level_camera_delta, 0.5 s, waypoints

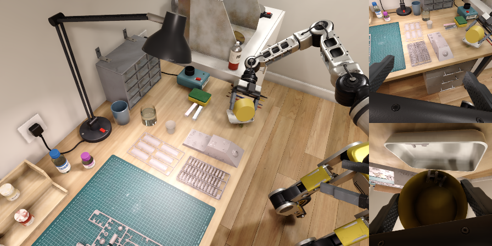R 254 753 717, -23 54 -81, 94 34 -4, 92. L 355 497 269, -62 50 60, 76 21 61, 110. Camera 819, 1 76 65, 100 -1 0

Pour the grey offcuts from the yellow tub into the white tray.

R500500503482500499495 L500500500
